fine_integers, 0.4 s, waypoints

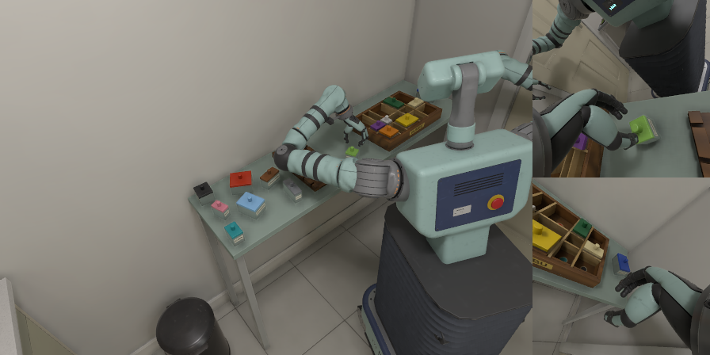R 509 -330 142, 0 0 -100, 100 -1 0, 36, tips 12 15 104, 20 63 105, 5 63 105. L 448 146 96, 6 11 -99, 45 88 12, 35, tips 13 -15 104, 20 -63 105, 6 -63 105. Base. Camera -584 588 978, 73 -6 -68, -20 -97 -13
50935,-33011,14214,-22317,-22064,-10,3576,1230,1495,10441,1978,6349,10524,490,6313,10497,44835,14620,9555,7310,30209,1869,3548,1262,-1522,10416,2001,-6328,10532,564,-6332,10537,0,0,0

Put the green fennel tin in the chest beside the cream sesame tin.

50421,-33517,14214,-22280,-22030,86,3594,1248,1463,10440,2024,6326,10522,486,6321,10494,45031,14579,9355,7269,30223,1904,3564,1275,-1522,10510,1994,-6237,10543,567,-6328,10539,-1,-6,-3
